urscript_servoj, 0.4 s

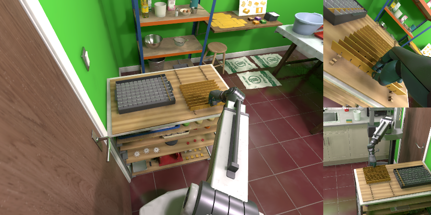R joints 33 83 43 30 -52 -49, 609 -257 939, 7 0 -100, 100 7 7, 0, tips 15 41 122, 23 54 121, 7 54 123, -8 29 69, -17 31 62. Torso joints 698. Base. Head -10 50. Camera 29 157 1673, 63 -11 -77, -17 -99 0
servoj([0.5703, 1.4419, 0.043, 0.5196, -0.9046, -0.8560])
rq_move(255)
set_thumb([0.015, 0.041, 0.122])
set_index([0.023, 0.054, 0.121])
set_middle([0.007, 0.054, 0.123])
set_ring([-0.008, 0.029, 0.069])
set_little([-0.017, 0.031, 0.062])
set_torso([0.698])
set_base([0.000, 0.000, 0.0000])
set_head([-0.1703, 0.8784])

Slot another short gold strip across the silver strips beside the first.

servoj([0.5714, 1.5153, 0.039, 0.4938, -0.9701, -0.8122])
set_thumb([0.017, 0.055, 0.115])
set_index([0.022, 0.048, 0.119])
set_middle([0.006, 0.046, 0.119])
set_ring([-0.008, 0.029, 0.064])
set_little([-0.016, 0.031, 0.058])
